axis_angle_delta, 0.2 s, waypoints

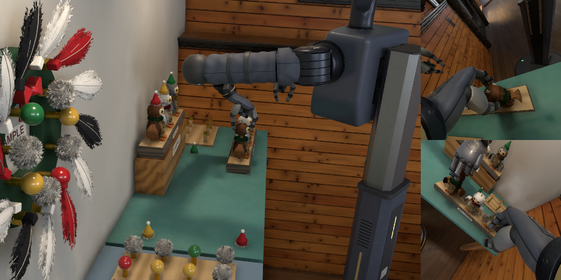R 440 -219 208, 0 0 -100, 71 71 0, 14, tips 14 26 125, 15 68 125, 6 43 74, -10 41 66, -21 39 59. L 429 45 149, -2 2 -100, 62 79 0, 42, tips 14 -17 125, 24 -74 126, 6 -74 125, -10 -43 56, -22 -42 51. Base. Camera -634 1416 775, 62 -69 -37, -73 -68 5

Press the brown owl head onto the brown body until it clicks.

right position: 0.0 0.0 0.0; gripper: 1.4; thumb: 0.0 0.1 0.0; index: 0.0 0.0 0.0; middle: 0.0 0.0 -0.1; ring: 0.0 0.0 0.0; little: 0.0 0.0 -0.1
left position: 0.0 0.1 -0.3; rotation: -0.04 0.97 0.25 0.1; gripper: 2.6; thumb: 0.3 -3.5 -1.1; index: -0.2 1.8 -0.5; middle: 0.1 1.5 -0.4; ring: -0.1 0.1 0.1; little: 0.0 0.0 0.0
base: 0.0 0.0 0.0
